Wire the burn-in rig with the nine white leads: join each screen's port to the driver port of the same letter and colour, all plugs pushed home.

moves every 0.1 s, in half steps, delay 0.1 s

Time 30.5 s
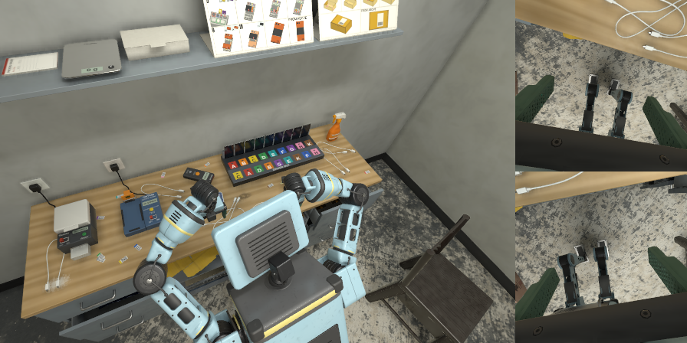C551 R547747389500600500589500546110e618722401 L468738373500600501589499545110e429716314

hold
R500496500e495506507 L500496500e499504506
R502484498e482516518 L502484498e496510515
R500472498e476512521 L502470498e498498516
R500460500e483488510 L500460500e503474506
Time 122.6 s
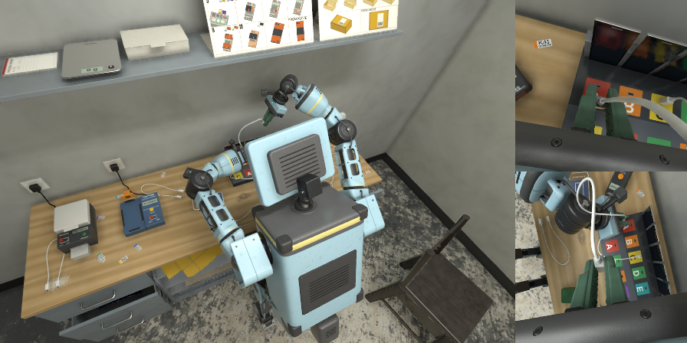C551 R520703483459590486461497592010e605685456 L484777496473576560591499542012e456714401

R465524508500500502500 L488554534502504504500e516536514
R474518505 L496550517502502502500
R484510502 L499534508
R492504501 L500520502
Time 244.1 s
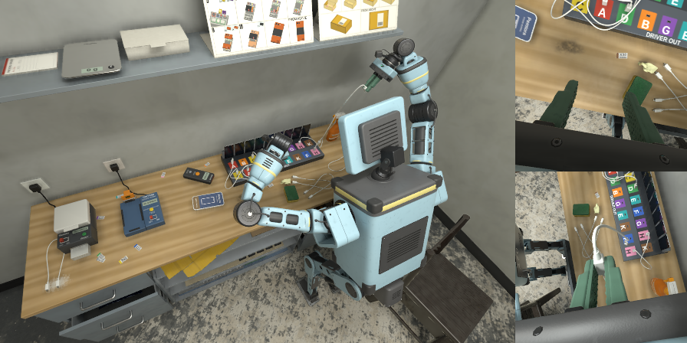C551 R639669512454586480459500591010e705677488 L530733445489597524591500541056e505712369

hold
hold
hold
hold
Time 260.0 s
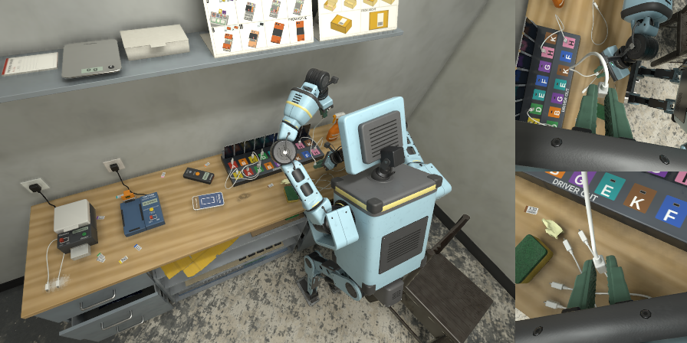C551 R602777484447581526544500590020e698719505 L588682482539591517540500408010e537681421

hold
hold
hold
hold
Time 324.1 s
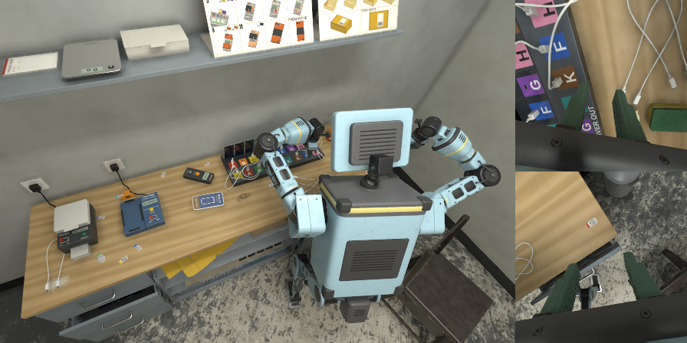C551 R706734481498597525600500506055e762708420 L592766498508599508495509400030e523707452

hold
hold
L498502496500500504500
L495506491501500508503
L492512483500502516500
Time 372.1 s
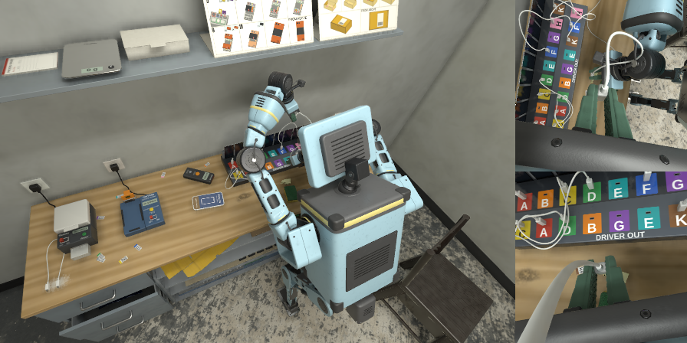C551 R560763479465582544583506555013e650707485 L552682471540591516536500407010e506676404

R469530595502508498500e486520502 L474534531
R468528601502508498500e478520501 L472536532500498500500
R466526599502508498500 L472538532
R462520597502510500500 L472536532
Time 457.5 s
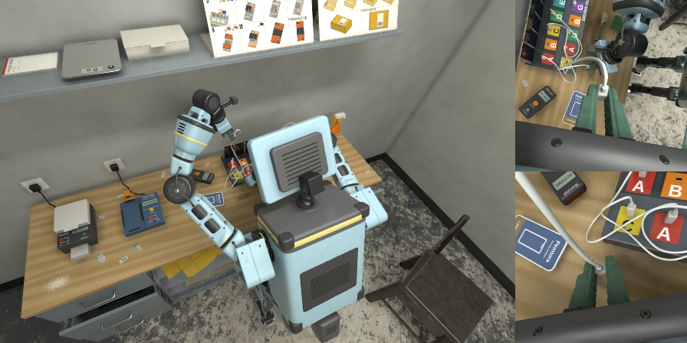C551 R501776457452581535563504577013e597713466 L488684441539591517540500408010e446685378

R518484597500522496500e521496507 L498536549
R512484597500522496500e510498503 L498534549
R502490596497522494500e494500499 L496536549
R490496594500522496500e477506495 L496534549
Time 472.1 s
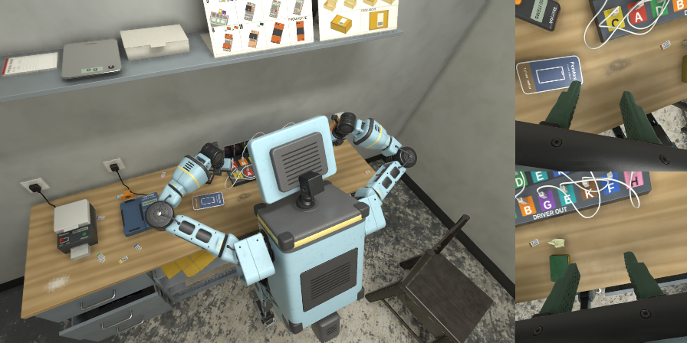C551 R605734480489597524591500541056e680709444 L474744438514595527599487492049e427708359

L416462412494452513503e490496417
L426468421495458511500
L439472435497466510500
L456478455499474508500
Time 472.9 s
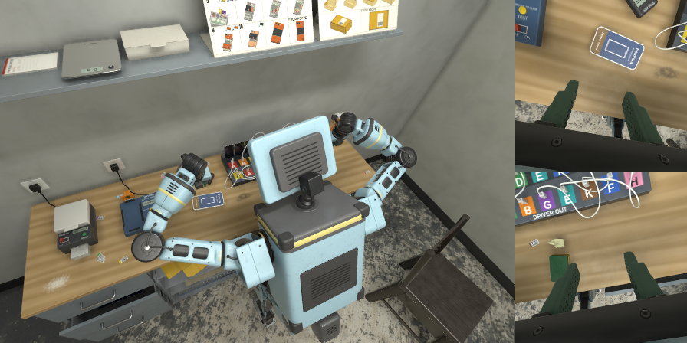C551 R605734480489597524591500541056e680709444 L449733412490597524592500540055e424708335

hold
R500502502500500500497
R495512509504500501500
R488524518508500503493
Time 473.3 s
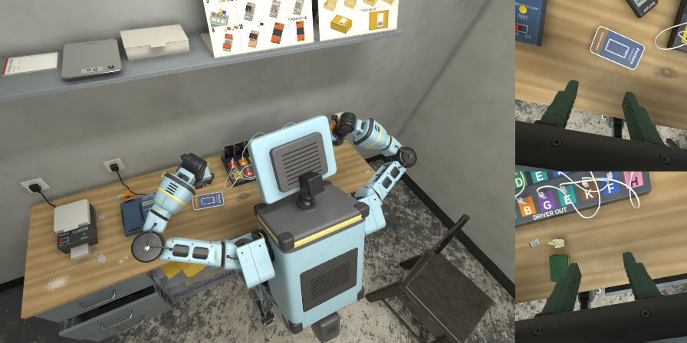C551 R605734481489596524591500541053e679709444 L449733412490597524592500540055e424708335

R480544531513500506500
R471562544519500510492
R468572552523500509500
R465576555526500511492
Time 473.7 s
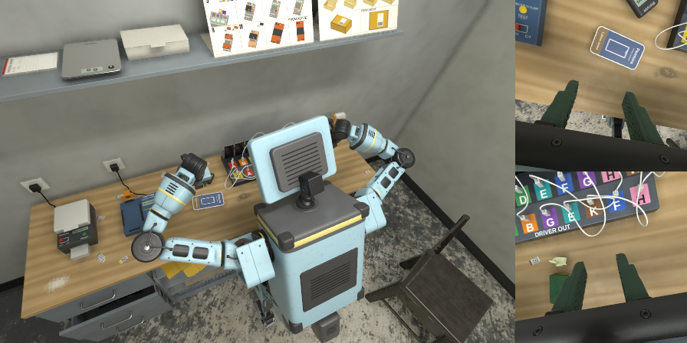C551 R600745489484592535591500541038e680713444 L449733412490597524592500540055e424708335

R463578555526500513500e495524509
R465578555526500511495e493520511
R470576550521500509500e490518513
R475576543515500506500e486522518
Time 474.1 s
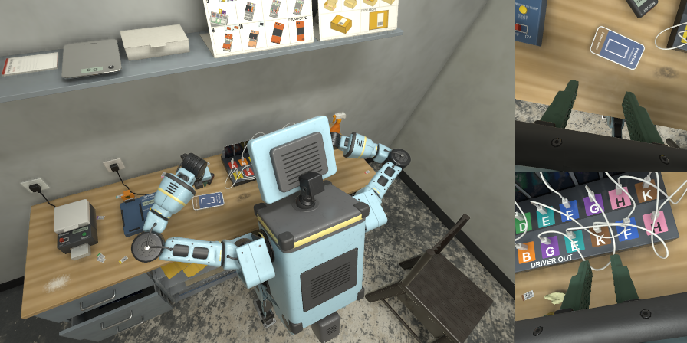C551 R593762501477583551591500541025e679718447 L450733412490597524592500540055e424708335

R480570535509500505500
R485568528
R489560522 L500500500
R492556519502500500500
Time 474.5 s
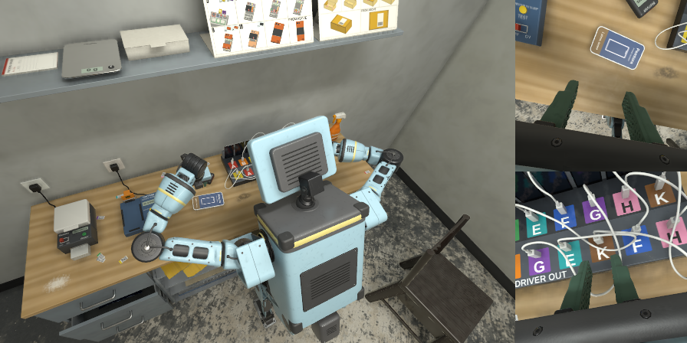C551 R589777508475579556591500541025e675723450 L450733412490597524592500540055e424708335

R494548515
R496538513
R495526509
R497516504
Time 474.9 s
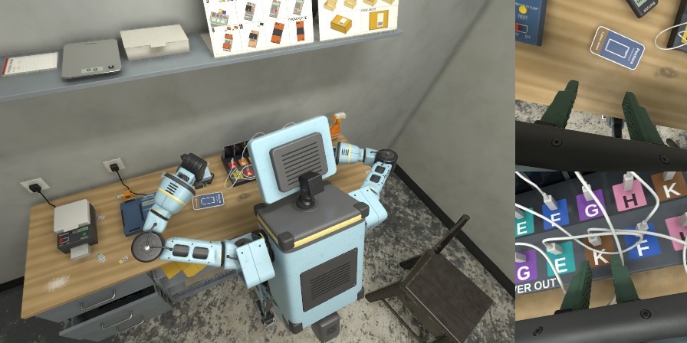C551 R587787511475579556591500541025e672726453 L449733412490597524592500540055e424708335

R498506502
hold
hold
R499504504
R495508509
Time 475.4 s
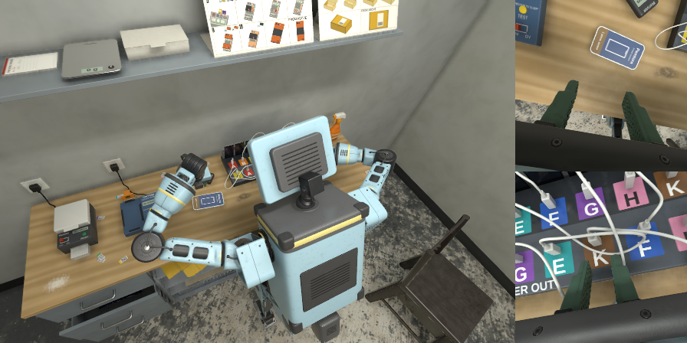C551 R587789511475579556591500541025e671727454 L449733412490597524592500540055e424708335

R492514515e487494510
R488516520e481500512
R487516522e481506512
R489516522e479506513
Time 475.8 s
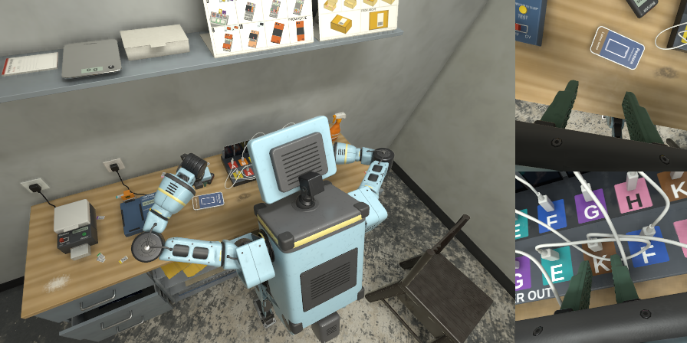C551 R585791515475579556591500541025e668727456 L449733412490597524592500540055e424708335

R489510522e479500513
R490506519
R492504519
R492504517
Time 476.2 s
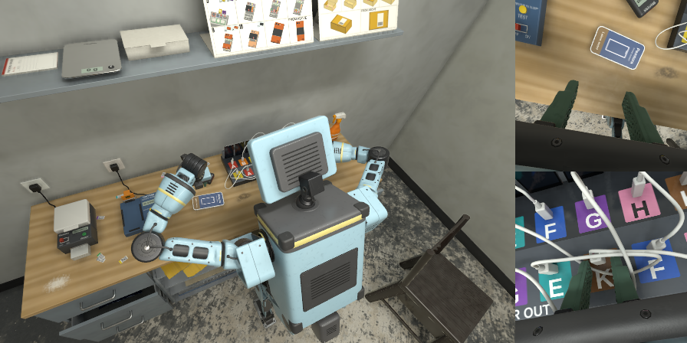C551 R583794519475579556591500541025e664728458 L449734412490597523592500540055e424708335

R494504513
R495502509
hold
R500500502
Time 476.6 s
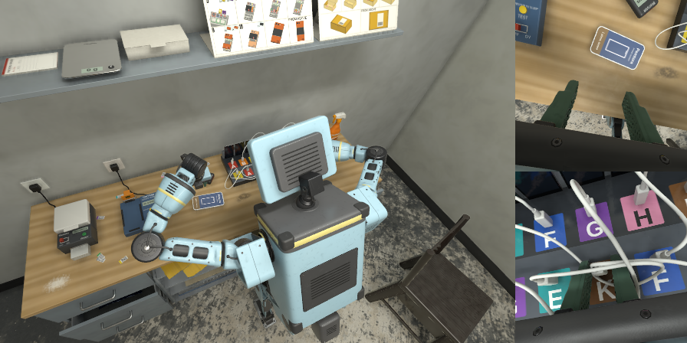C551 R581795522475579556591500541025e662728460 L449733412490597524592500540055e424708335

hold
hold
R500500500500502500475
hold
hold
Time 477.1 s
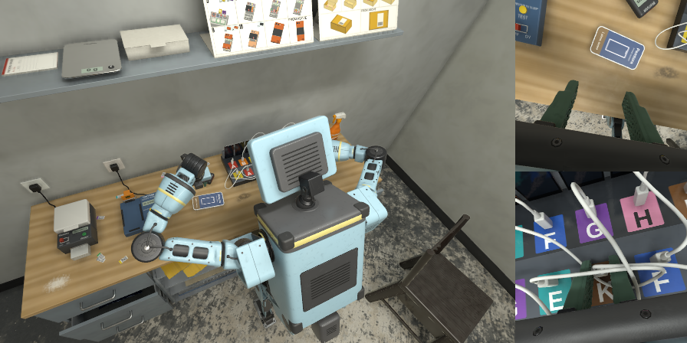C551 R581794522475579556592500540014e662728460 L449733412490597524592500540055e424708335

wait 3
R500508500
R500514500
R500522500
R500528500498500500500
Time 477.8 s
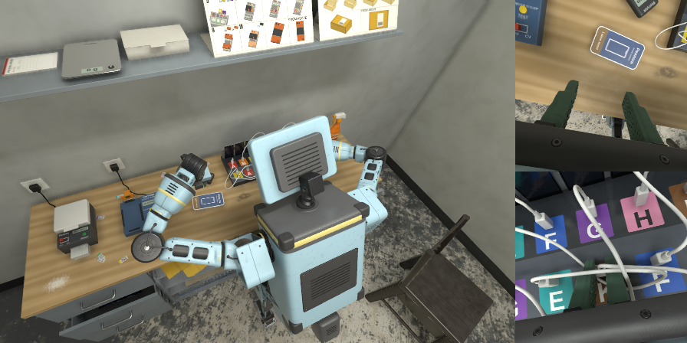C551 R581794522475578557592500540013e662728460 L450733412490597524592500540055e424708335

R500534500
R500540500
R500542500
hold
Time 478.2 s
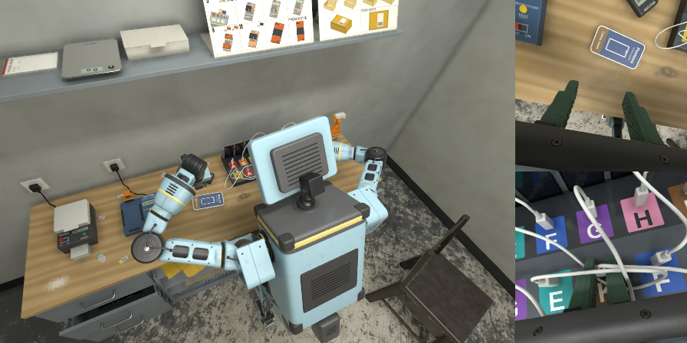C551 R581794522475577559592500540013e662729460 L450733412490597524592500540055e424708335

hold
R500522500
R500506500
R500502500
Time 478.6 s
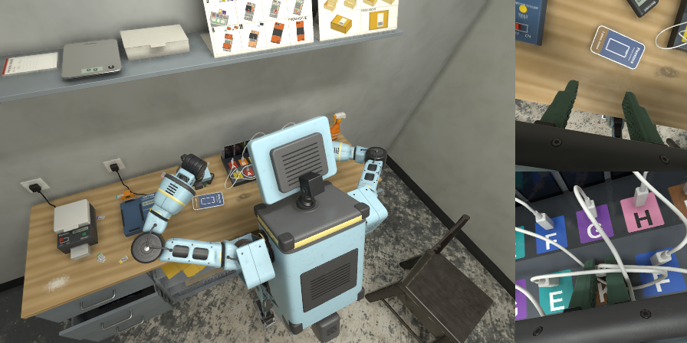C551 R581794522475578558592500540013e662729460 L449734412490597524592500540055e424708334

R500500498
hold
hold
R500500498498500500511
hold
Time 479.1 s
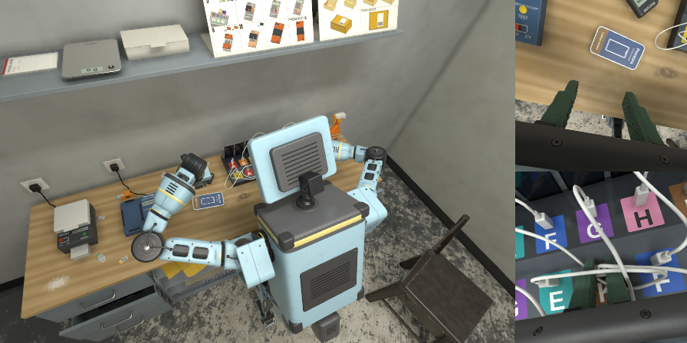C551 R581794522475579557592500540013e662729460 L449733412490597524592500540055e424708335

R500498500500500500500
hold
hold
hold
R501500496
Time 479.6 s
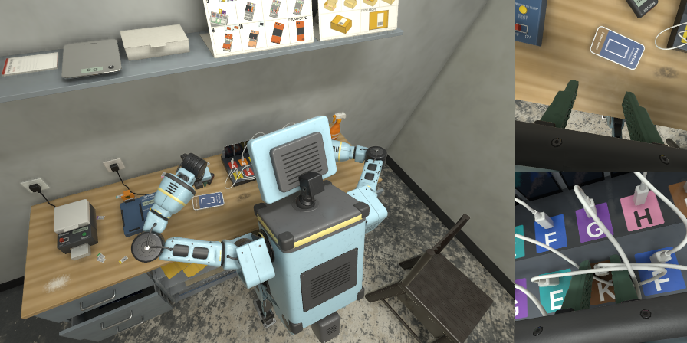C551 R581794522475579556592500540024e662729460 L449733412490597524592500540055e424708335

R505498491
R508496483
R509494477
R511490472e517490490
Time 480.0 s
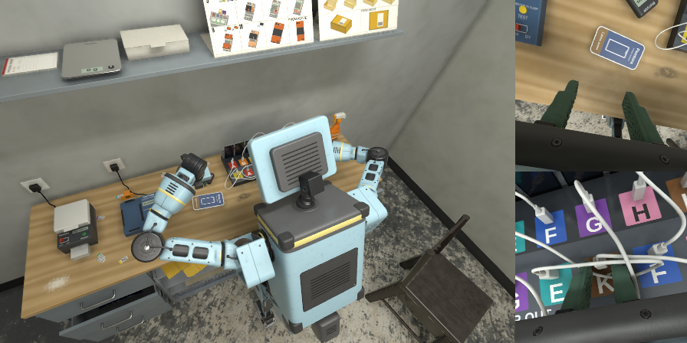C551 R583794519475579556592500540024e664729459 L449733412490597524592500540055e424708335

R514486470
R514482468
R514474468
R513466472
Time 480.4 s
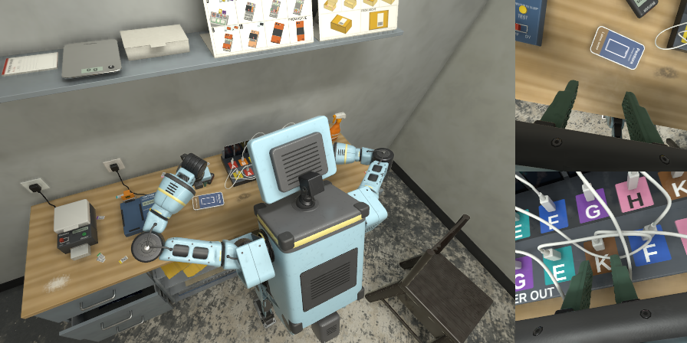C551 R585790513475579556592500540024e669727456 L449733412490597524592500540055e424708335

R511464478
R506468485
R503478492
R501488496
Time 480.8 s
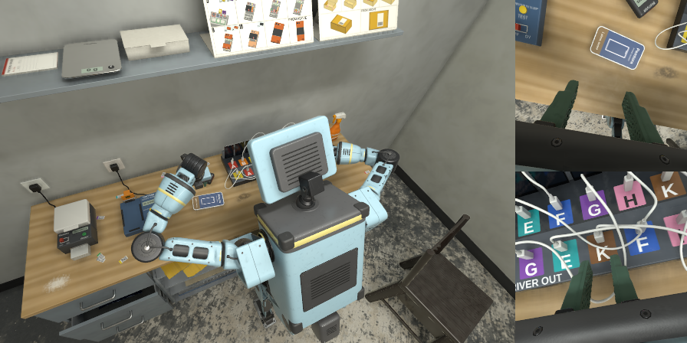C551 R587783508475579556592500540024e673725452 L449733412490597524592500540055e424708335

hold
hold
hold
R501490496
R505476491
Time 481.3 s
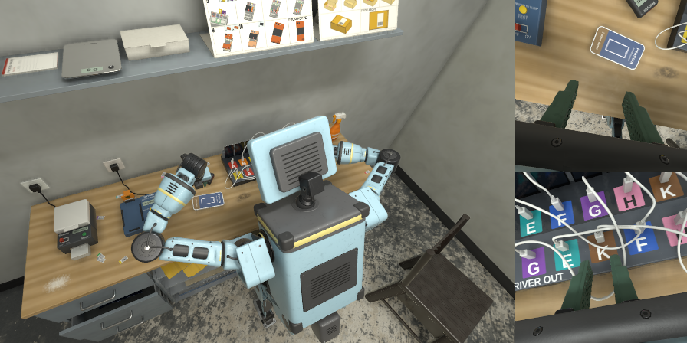C551 R588782508475579556592500540024e673725452 L449733412490597524592500540055e424708335

R508454483
R513438474498500498507e518476486
R520422465491500495500
R527414456485500494511
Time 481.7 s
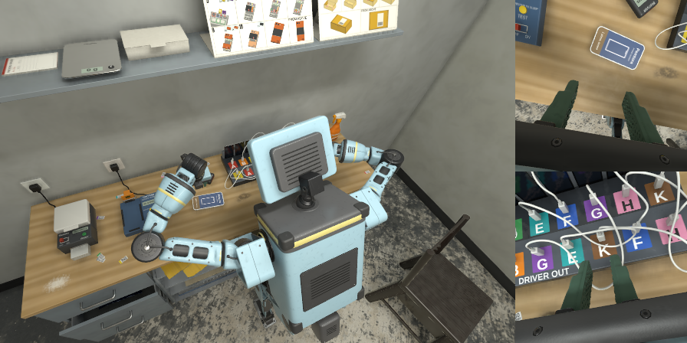C551 R589772504475579556592500540028e676722449 L450733412490597524592500540055e424708335

R532414450481500490500
R536414447476500489509
R537416445472498489500
R537420445472500487506e501466492
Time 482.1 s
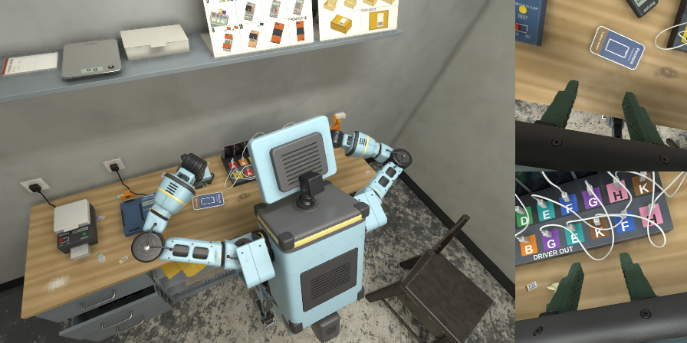C551 R596753494481587545592500540048e680716445 L450733412490597524592500540055e424708335

R534426449476500489500
R527438458479500491500
R521458471483500492500
R514472482489500495500
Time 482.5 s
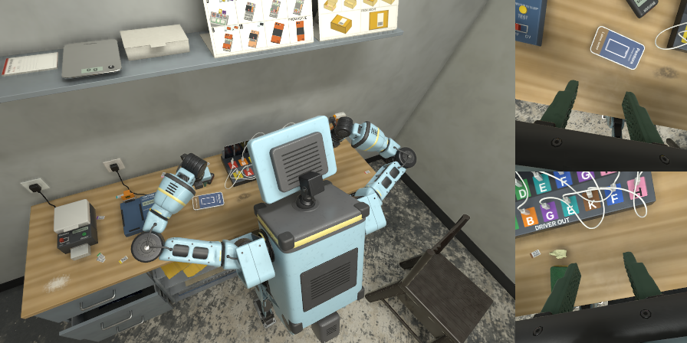C551 R603738483487595528592500540054e680710444 L449733412490597524592500540055e424708335

R507486491
R502496498498500498503
hold
hold
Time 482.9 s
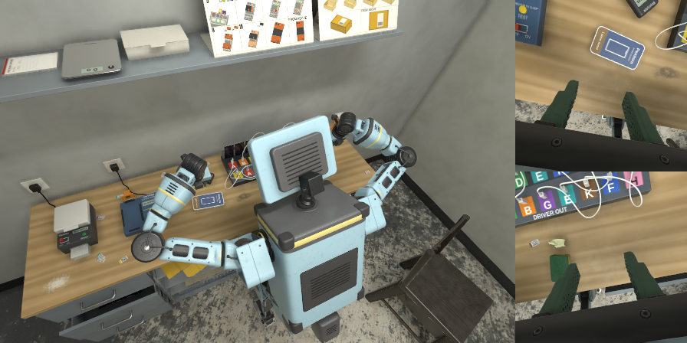C551 R605734480490597524592500540057e679709444 L450733412490597524592500540055e424708335

hold
hold
hold
hold
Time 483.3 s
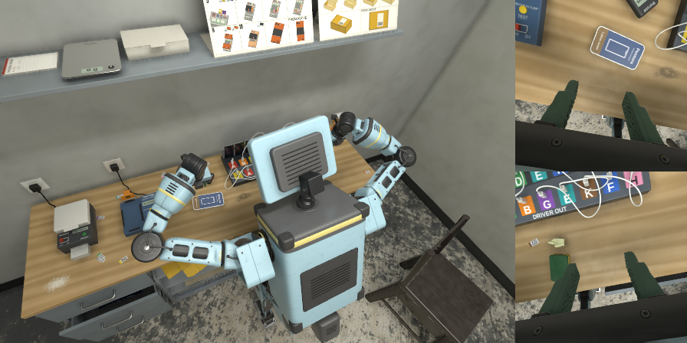C551 R605734480490597523592500540057e679709444 L449733412490597524592500540055e424708335

hold
hold
hold
hold
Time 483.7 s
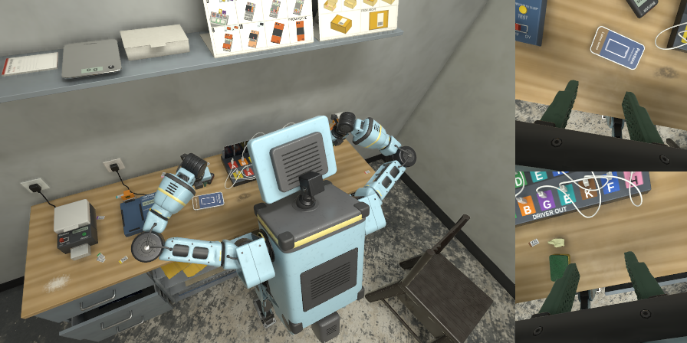C551 R605734480490597523592500540057e679709444 L449733412490597524592500540055e424708335

done
